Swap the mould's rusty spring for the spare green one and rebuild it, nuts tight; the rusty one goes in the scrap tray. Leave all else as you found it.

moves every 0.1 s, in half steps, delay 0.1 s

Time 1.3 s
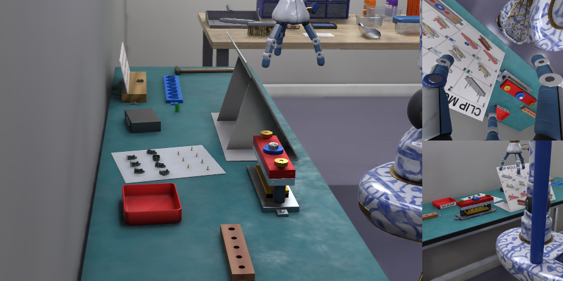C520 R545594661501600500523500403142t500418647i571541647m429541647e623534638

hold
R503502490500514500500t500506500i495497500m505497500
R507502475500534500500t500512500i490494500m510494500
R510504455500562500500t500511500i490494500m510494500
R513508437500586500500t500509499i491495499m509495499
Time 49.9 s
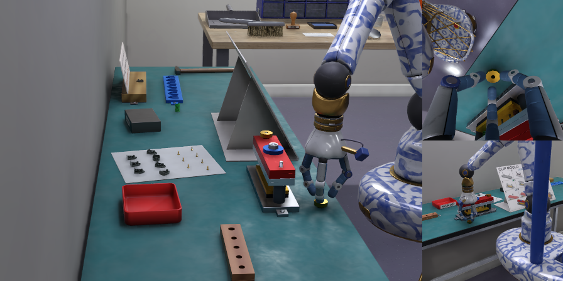C520 R559646581500600500402500480032t500476645i521512646m479511646e601539635

R499408502501566498500
R496408505500598500500i502501501m498502501
R485418523500612500500
R471436544501616498500t500499501
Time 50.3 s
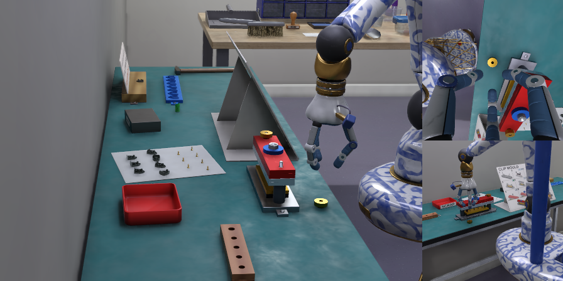C520 R557627583500600500409500542041t500472646i525515647m475514647e616535632

R458464563501616498500
R451486574500614500500t500499500
R447496581500616500500
R447500581500614500500
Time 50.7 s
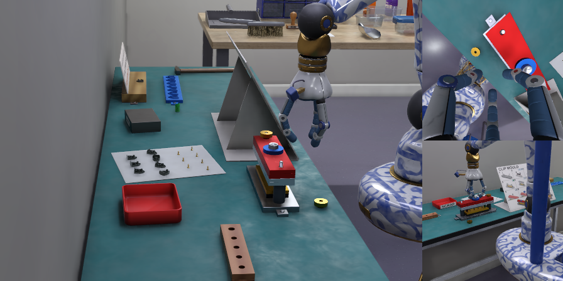C520 R546622600501600499484501599042t500470646i525515647m475514647e617535634

R447500581502614501500
R449500581502614501500
R450500576502610501500e473506524
R454502570502604501500
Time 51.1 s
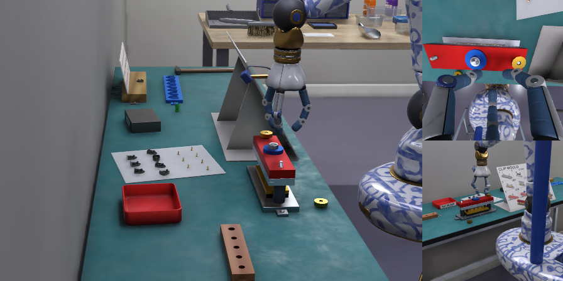C520 R537622615501600500555500584042t500470646i525515647m475514647e611536638

R464506557499582502500
R476508535499554502500
R489506516502526501500
R496502505502508501500
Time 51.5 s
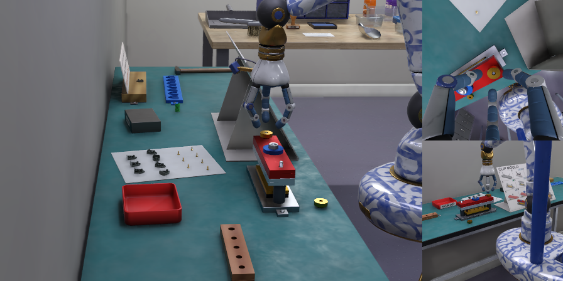C520 R531624624500600500586500551042t500470646i525515647m475514647e607537640

hold
hold
R502514501500506500500t500502500i499499500m501499500
R502528499500512500500t500503499i495497498m505497498
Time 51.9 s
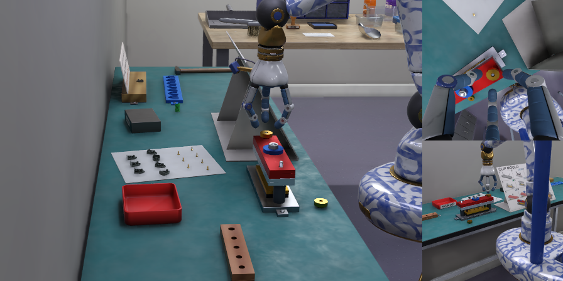C520 R531625624500600500587500550042t500471646i525514647m475514647e607537640

R502530499500512500500t500501500i499499500m501500500
R500526500500512500500t500503499i495497498m505498498
R500516500t500500501i501501501m499501501
R500506500
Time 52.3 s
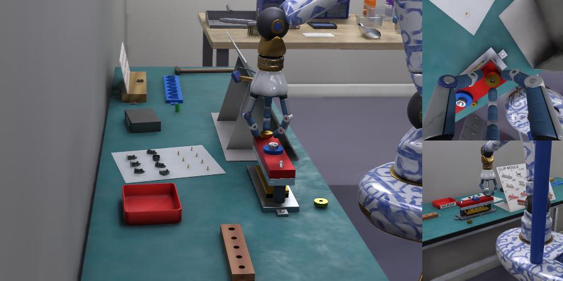C520 R531631624500600500590500543035t500473646i522513646m478513646e605538640

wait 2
Rt500503500i497498500m502498500
Rt500506500i495497500m504497500
Rm505497500
Rt500501500i499499500m501499500
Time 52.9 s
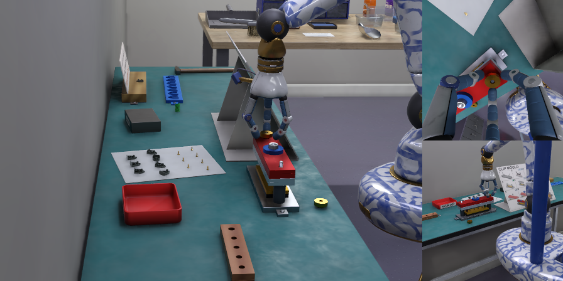C520 R531631624500600500590500543031t500476647i520512647m479512647e605538640

Rt500505498i494496497m506497497
Rt500509496i488493494m512494494
Rt500514494i483490491m517491491
Rm516491492
R500498500500496500500
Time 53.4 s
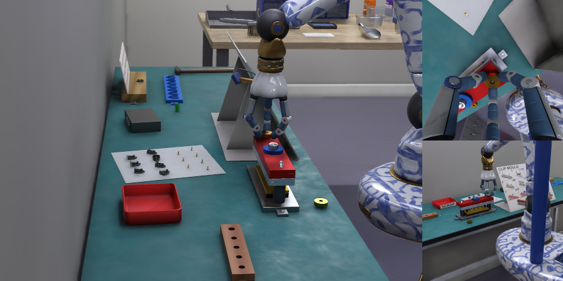C520 R531631624500600500590500543023t500481646i517510646m483510645e605538640

R500498500500478500500
R500498500500454500500
R500498500500422500500
R500498500500394500500e496502514
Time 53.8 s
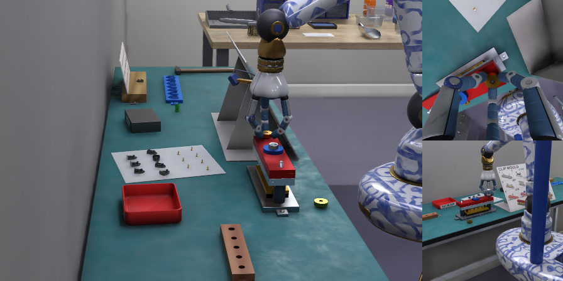C520 R531631624500600500571500571023t500481646i516510646m483510645e605538641

R500498500502382501500
R500498500502380501500
R500498500500382500500
R500498500500380500500e495504519
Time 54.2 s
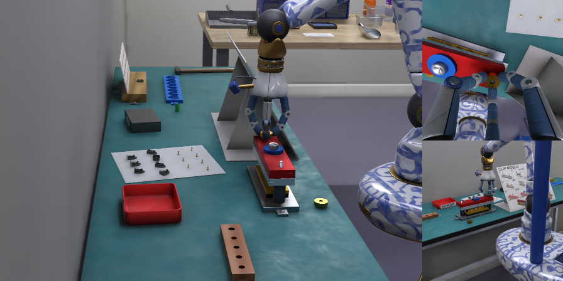C520 R531631624500600500479500598023t500481646i516510646m483510646e605538643

R500498500500380500500
R500498500501380498500i487489492
R500500500501380498500
R502500501500382500500e496504522
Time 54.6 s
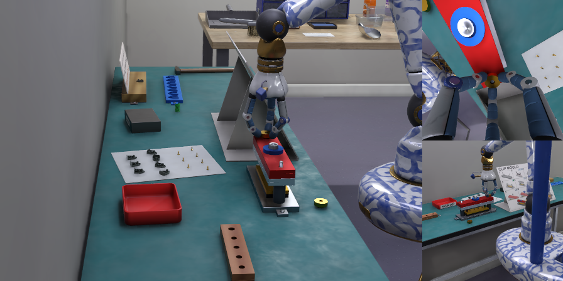C520 R531631624500600500416500555023t500480646i516510646m483510646e603539648

R502498501500380500500
R500500500500380500500
R500500500500380500500e491512535
R502498501500380500500
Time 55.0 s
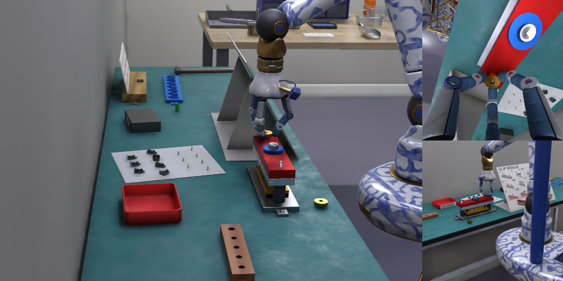C520 R531631624500600500405500468023t500481646i516510646m483510646e602541654

R502500501502382501500e487516542
R502500501502380501500
R501498502501380498500
R500500500501382498500
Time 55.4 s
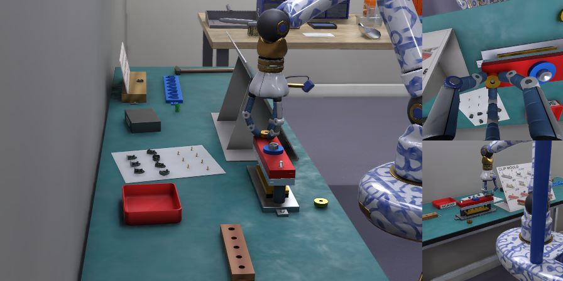C520 R531631624500600500476500403023t500481646i516510646m483510646e599545663

R500500500500380500500e475536553
R501500502500380500500
R501500502500380500500
R499500502502388501500
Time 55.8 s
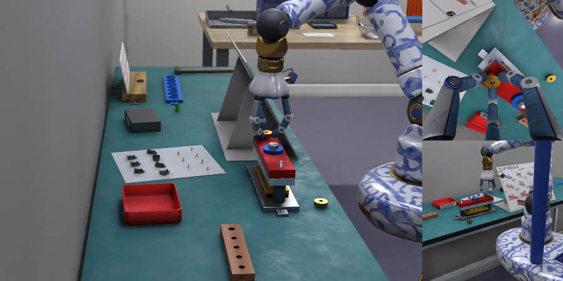C520 R531631624500600500552500414023t500481646i516510646m483510646e594553674

R499498502500430500500e480528528
R500500500500476500500
hold
hold
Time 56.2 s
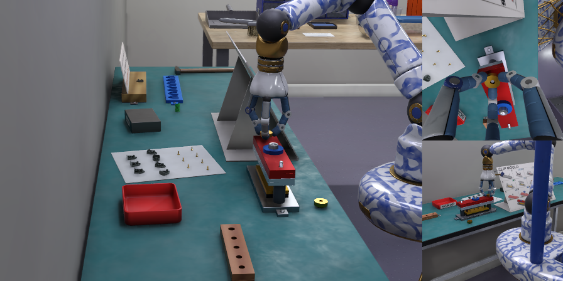C520 R531631624500600500576500435023t500481646i516510646m483510646e591556678

Rt500508497i490491495m511493495
R499500502500508500500t500503499i496497498m504498498
R499500502500524500500t500499500i500501500m499500500
R499500502500546500500t500499500i501501500m499500500
R500500500500578500500t500498500i501501500m499500500
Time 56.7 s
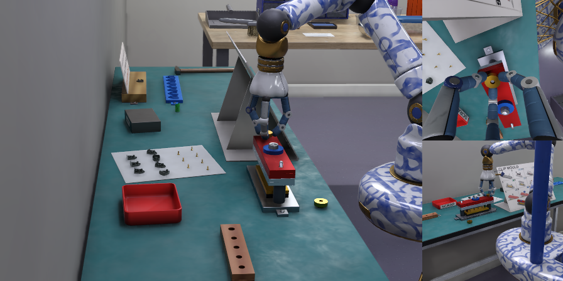C520 R531630624500600500567500426026t500479646i518511646m482512646e593554676

R500500500500604500500t500498500i502501500m499500500e522466458
R501500498500616500500t500498500
R501498498498618499500
R501498498498620499500
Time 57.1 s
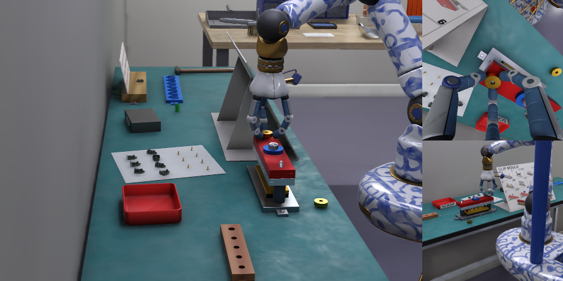C520 R531631624500600500496500400030t500477646i520512646m480512646e598546665

R500498500500620500500e519474453
R500500500500618500500t500499500i501501500m499500500
R500500500500620500500i502501500m498501500
R500498500500620500500t500498500
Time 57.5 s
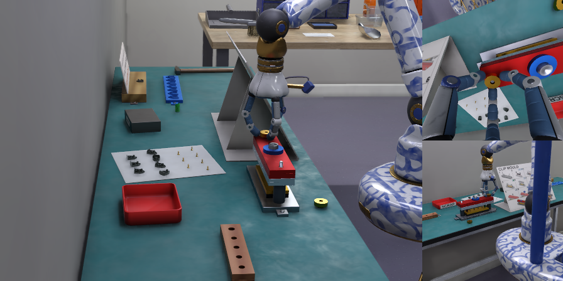C520 R531631624500600500420500441031t500476646i520512646m480512646e601541655

R498498499499620502500e510490470
R500500500499618502500
R502500501500620500500
R500498500500618500500
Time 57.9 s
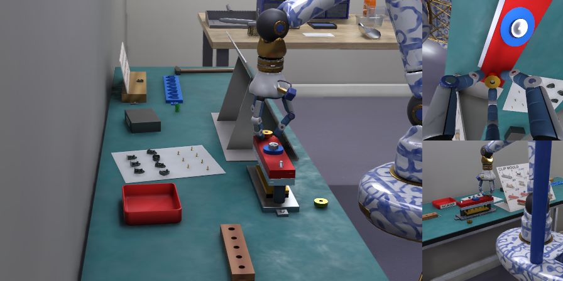C520 R531631624500600500403500526034t500475646i521513646m478513646e603539648

R499500502499618502500
R500500500499618502500
R501500498498618499500e503498490
R500500500498618499500
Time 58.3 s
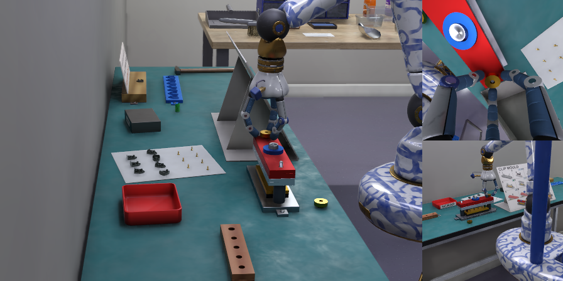C520 R531631624500600500470500595034t500475646i521513646m478513646e604538644

R499500502500620500500
R500498500500620500500
R500498500500620500500
R500500500500620500500
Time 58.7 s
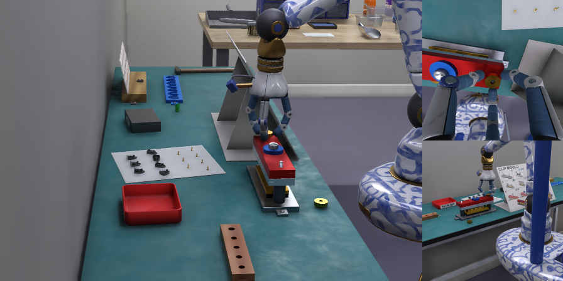C520 R531630624500600500546500589034t500475646i521513646m478513646e605538641

R500500500500612500500e501498496
R500500500500568500500
R499500502500524500500
R500500500
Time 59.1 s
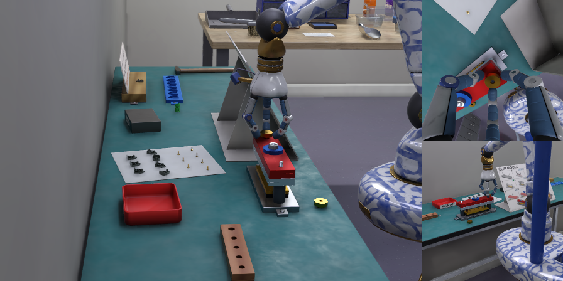C520 R531631624500600500591500543034t500475646i521513646m478513646e605538641

hold
Rt500502500i499499500m502499500
Rt500504500i497498500m504498500
R500498500500494500500
R500498500500476500500t500504500i497498500m503498500
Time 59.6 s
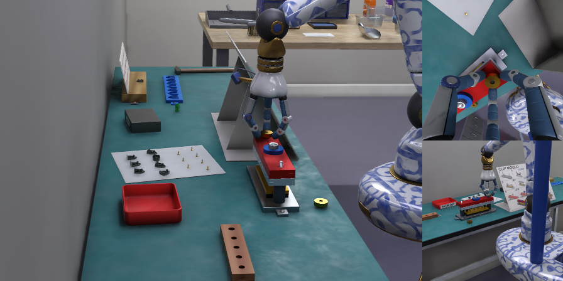C520 R531630624500600500589500546028t500478646i519511646m481511647e605538641

R500500500500454500500t500503499i496498498m504497498
R500500500500424500500t500506497i492495496m509495495
R500500500502396501500t500506497i492495496m510495495
R500500500502384501500t500506497i491494496m512496495
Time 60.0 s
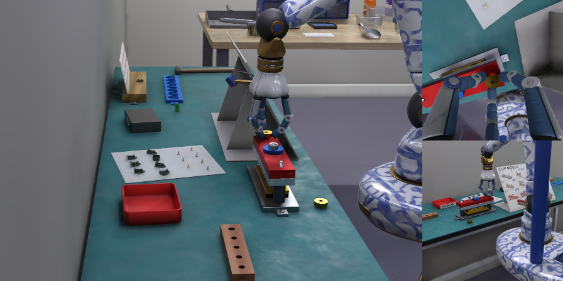C520 R531631624500600500554499584024t500480645i517511645m482509646e605538642

R500498500500382500500t500507497i490493495m513496494e500502516
R500498500500382500500t500508497i489492494m515495494
R499498502500380500500t500509496i487491493m516494492
R500498500500380500500m516495493
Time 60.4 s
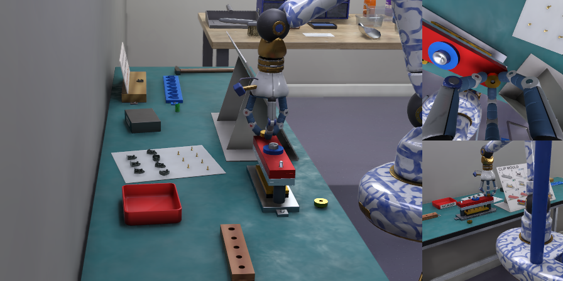C520 R531631624500600500469500595023t500481645i517510645m483509646e605538644

R500498500500380500500e495504519
R500498500500380500500
R500500500501380498500
R501500498502380499500e491508525
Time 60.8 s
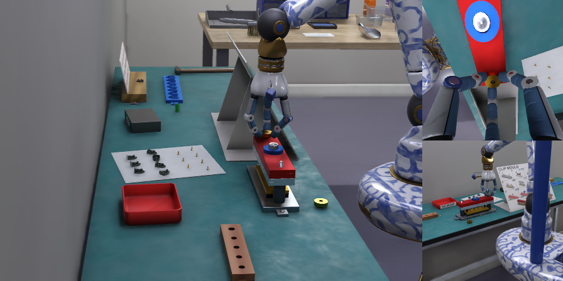C520 R531631624500600500406500534023t500481645i517510645m483509646e604539648

R501498498500380500500
R501498498500380500500
R501500498500382500500e488512536
R501500498501382498500
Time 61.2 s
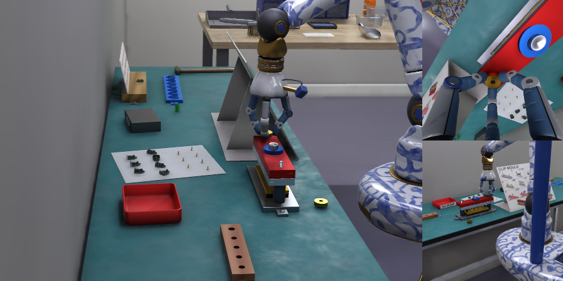C520 R531630624500600500421500439023t500481645i517510645m483509646e602541655

R501500498501382498500m516496492e484520545
R502500499500380500500
R502498499500380500500e480528552
R502498499502382501500
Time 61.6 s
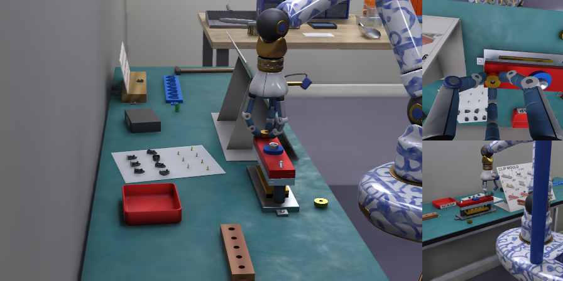C520 R531630624500600500487500401023t500481645i517510645m483509646e598546665

R502500499502380501500
R502500499501380498500
R502498501501388498500e470544550
R502498501500430500500
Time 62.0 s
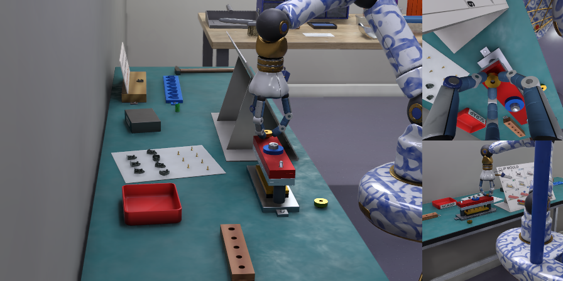C520 R531630624500600500568500426023t500480645i517510645m483509645e592554676

R502500501500474500500
hold
hold
R502498501500504500500t500507497i489494495m512497495
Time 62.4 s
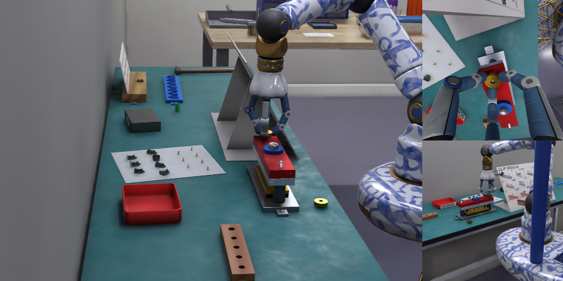C520 R531630624500600500576500435023t500480645i517510645m483509645e591556677

R502498501500508500500t500502499i496498498m504499498
R502500501500524500500t500499500i501500500m499500500
R502500501500546500500t500499500i501501500m499500500
R502500501500578500500t500498500i501501500m499501500
